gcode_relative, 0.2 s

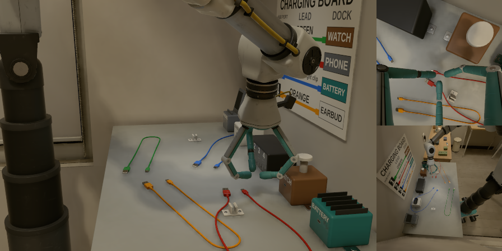R 425 -400 28, 7 16 -98, -37 -91 -17, 19, tips 0 -15 168, 16 10 167, -13 7 167. Base. Camera -10 -1019 362, 40 88 -27, 91 -42 0

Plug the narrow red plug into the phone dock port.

G91 G1 X-0.2 Y0.3 Z0.5 A0.0 B0.0 C0.0 S17.0
M100 (index) -0.7 -1.0 -0.1
